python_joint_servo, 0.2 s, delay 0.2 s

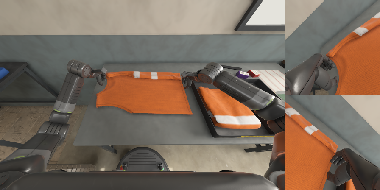R joints 60 58 -61 106 47 -68 48, 531 -285 86, 0 0 -100, 100 -1 0, 33, tips 15 26 123, 21 73 125, 4 75 125, -12 77 122, -27 79 110. L joints 38 30 -17 99 28 -87 20, 560 275 87, 0 0 -100, -100 0 0, 32, tips 16 -27 123, 21 -72 125, 4 -75 125, -12 -77 122, -28 -78 109. Torso joints 279. Base. Head 0 50. Camera 95 0 560, 60 0 -80, 0 -100 0
right.servo_j([1.054, 1.007, -1.071, 1.845, 0.824, -1.190, 0.837])
right.gripper.move(0.033)
right.move_thumb(0.015, 0.026, 0.123)
right.move_index(0.021, 0.073, 0.125)
right.move_middle(0.004, 0.075, 0.125)
right.move_ring(-0.012, 0.077, 0.122)
right.move_little(-0.027, 0.079, 0.110)
left.servo_j([0.662, 0.528, -0.300, 1.730, 0.493, -1.520, 0.341])
left.gripper.move(0.032)
left.move_thumb(0.016, -0.027, 0.123)
left.move_index(0.021, -0.072, 0.125)
left.move_middle(0.004, -0.075, 0.125)
left.move_ring(-0.012, -0.077, 0.122)
left.move_little(-0.028, -0.078, 0.109)
torso.move(0.279)
base.move(0.000, 0.000, 0.000)
head.move(0.002, 0.874)

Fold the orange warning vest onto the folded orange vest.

right.servo_j([0.961, 1.210, -1.106, 2.168, 0.759, -1.187, 1.028])
right.gripper.move(0.042)
right.move_thumb(0.015, 0.018, 0.124)
right.move_index(0.021, 0.075, 0.125)
right.move_middle(0.004, 0.076, 0.125)
right.move_little(-0.027, 0.078, 0.110)
left.servo_j([0.423, 0.627, -0.206, 2.048, 0.527, -1.582, 0.426])
left.gripper.move(0.042)
left.move_thumb(0.015, -0.018, 0.124)
left.move_index(0.021, -0.075, 0.125)
left.move_middle(0.004, -0.076, 0.125)
left.move_little(-0.027, -0.078, 0.109)
